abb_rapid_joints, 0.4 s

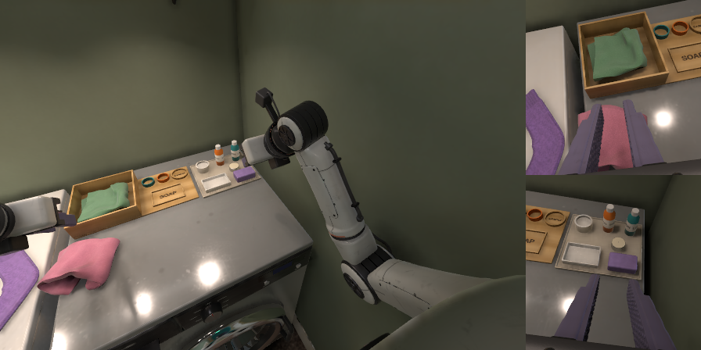R joints 32 13 -10 119 11 -104 15, 576 -232 182, 71 1 -71, 1 -100 0, 36. L joints 99 50 -106 111 -126 61 -109, 596 211 151, 65 -3 -76, -5 -100 0, 26. Torso joints 396. Head -27 40. Camera 146 -39 525, 68 -35 -64, -46 -89 0
T_ROB_R: MoveAbsJ [32.3,12.9,-9.7,119.1,11.0,-103.8,14.6], vmax, fine, tool0;
T_ROB_R: g_MoveTo 35.7;
T_ROB_L: MoveAbsJ [99.3,49.8,-105.8,110.8,-125.9,61.4,-109.4], vmax, fine, tool0;
T_ROB_L: g_MoveTo 26.3;
Set_torso [396.4];
Set_head [-27.1,40.0];

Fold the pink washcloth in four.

T_ROB_L: MoveAbsJ [95.0,54.4,-108.6,119.1,-127.3,55.8,-115.9], vmax, fine, tool0;
T_ROB_L: g_MoveTo 46.2;
Set_head [-27.0,39.9];
